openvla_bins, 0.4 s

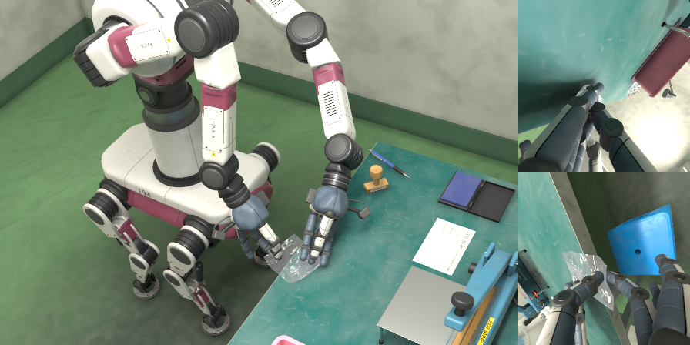R 34 179 1623, 51 80 31, -48 -3 88, 0, tips 0 -8 146, 23 80 144, 0 8 149, -23 78 145. L 127 175 1578, -28 95 -16, 15 -12 -98, 0, tips 0 -17 145, 23 -9 155, 0 -25 158, -23 -10 155. Camera 1268, -12 -71 -69

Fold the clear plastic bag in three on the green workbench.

130 124 119 154 110 142 0 128 128 128 128 127 129 128 128 128 128 128 128 128 128 128 128 128 128 0 128 128 128 128 128 128 128 128 128 128 128 128
